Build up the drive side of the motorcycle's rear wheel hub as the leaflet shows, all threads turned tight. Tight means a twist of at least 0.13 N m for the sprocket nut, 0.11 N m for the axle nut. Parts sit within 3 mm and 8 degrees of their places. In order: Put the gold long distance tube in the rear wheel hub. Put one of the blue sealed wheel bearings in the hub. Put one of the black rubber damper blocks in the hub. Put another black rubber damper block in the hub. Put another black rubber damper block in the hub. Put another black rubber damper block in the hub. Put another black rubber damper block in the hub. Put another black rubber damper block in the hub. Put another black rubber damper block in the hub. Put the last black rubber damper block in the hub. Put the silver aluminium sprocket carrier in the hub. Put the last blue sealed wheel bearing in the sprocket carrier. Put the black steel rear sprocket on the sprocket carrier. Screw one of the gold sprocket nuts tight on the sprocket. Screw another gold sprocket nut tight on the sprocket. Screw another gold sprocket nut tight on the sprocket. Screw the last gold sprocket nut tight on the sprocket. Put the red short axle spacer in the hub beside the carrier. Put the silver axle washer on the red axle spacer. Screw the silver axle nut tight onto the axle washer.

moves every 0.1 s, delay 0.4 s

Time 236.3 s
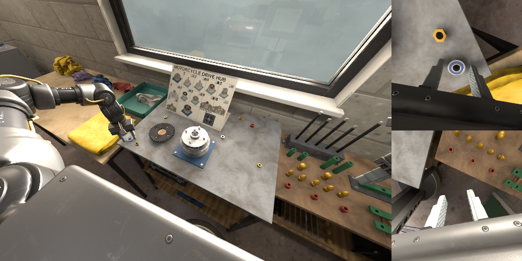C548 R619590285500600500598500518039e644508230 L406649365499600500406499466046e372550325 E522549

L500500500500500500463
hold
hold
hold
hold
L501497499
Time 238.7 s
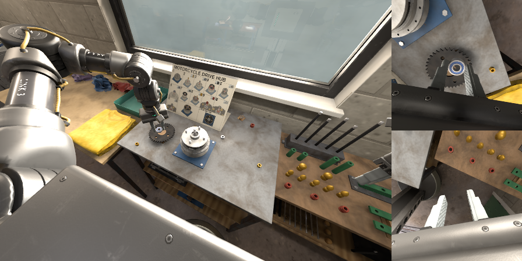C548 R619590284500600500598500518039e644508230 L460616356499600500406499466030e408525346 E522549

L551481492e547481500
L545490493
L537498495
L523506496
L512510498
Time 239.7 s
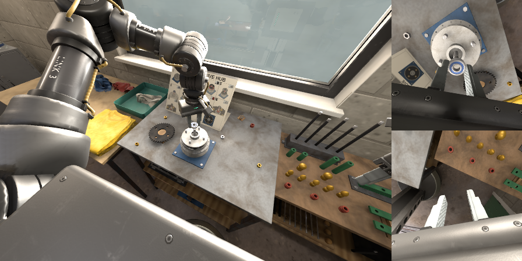C548 R619590284500600500598500518039e644508230 L499606350500600500406500466030e442514348 E522549

L500500500
hold
L500502500
L500504500
L500505500
L500505500
L499505500
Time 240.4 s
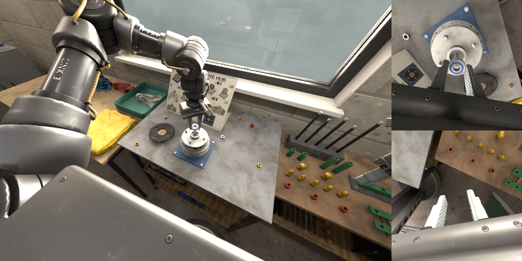C548 R619590284500600500598500518039e644508230 L499607350500600500406500466030e442515349 E522549

L499505500
L500503500
hold
hold
hold
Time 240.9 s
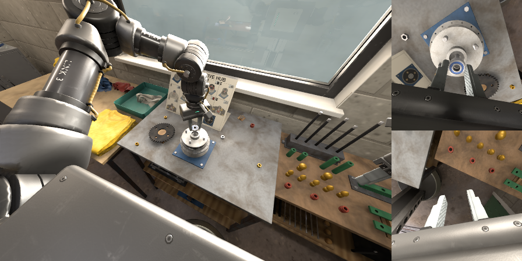C548 R619590284500600500598500518039e644508230 L499609350500600500406500466030e442517350 E522549

L500505500
L499511500
L499516500
L500517500
L500513500
L500509499
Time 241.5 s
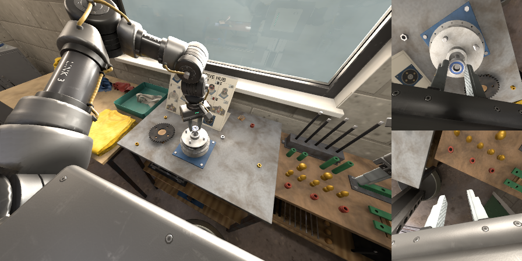C548 R619590285500600500598500518039e644508230 L499611351500600500406500466030e443518350 E522549

L500505500
L500504500500500500511
hold
hold
hold
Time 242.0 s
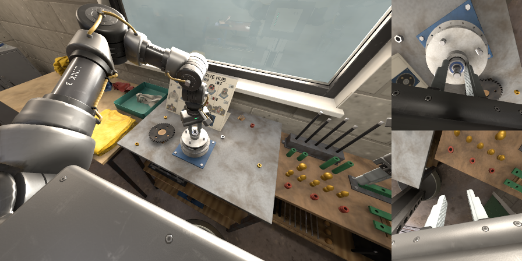C548 R619590284500600500598500518039e644508230 L499617350500600500406500466030e444523351 E522549

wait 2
L500490500
L499481501500500500526e497484495
L495474508
L490476516
L483489530500501500500
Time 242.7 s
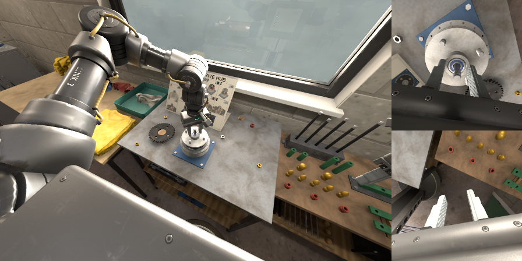C548 R619590284500600500598500518039e644508230 L499618350500600500406500466041e444523351 E522549

L476506540500502500500
L469517543500502500500
L465519540500502500500
L460519532500503500500e475512501
L456519525e471510499
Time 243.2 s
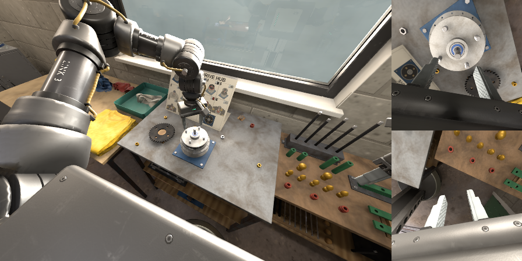C548 R619590285500600500598500518039e644508231 L495609359500600500406500467067e437518350 E522549

L453521518501502500500e468513498
L454526514501502500500e465524499
L463535510500503500500e473530501
L474541507
L487538504
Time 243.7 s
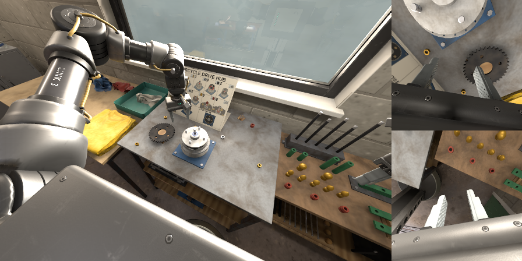C548 R619590285500600500598500518039e644508230 L474620376500600500404500471067e424525351 E522549

L496528501501501500500
L501515499
L501505499
hold
hold
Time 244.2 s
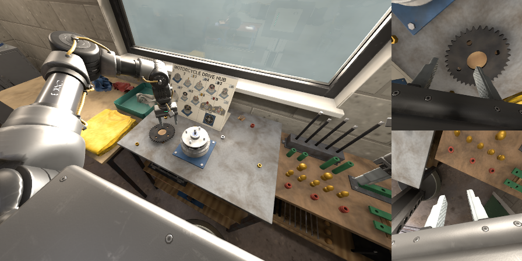C549 R620590284500600500598500518039e645508230 L462636379500600499403500474067e417537351 E522549

hold
L501504499
L501509498
L501512498
L500512499
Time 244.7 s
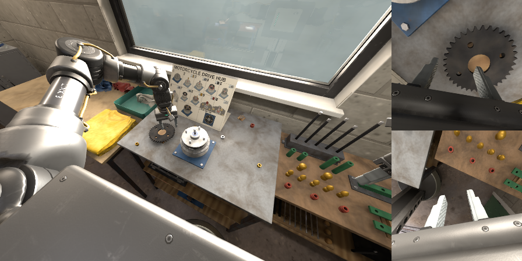C548 R619590284500600500598500518039e644508230 L462638379500600500403500475067e417538351 E522549

L500511500
L500509500
L500505500
hold
hold
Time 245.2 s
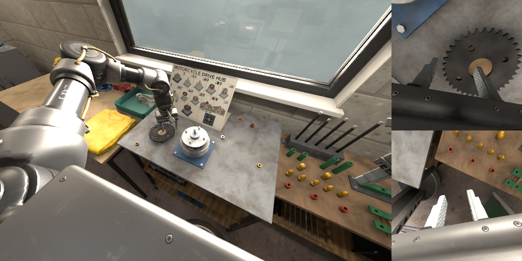C548 R619590284500600500598500518039e644508230 L463643378500600500403500475067e418541352 E522549

L500500500500500500460
L500500500500500500460
L500500500500500500460
L500500500500500500460
L500500500500500500490
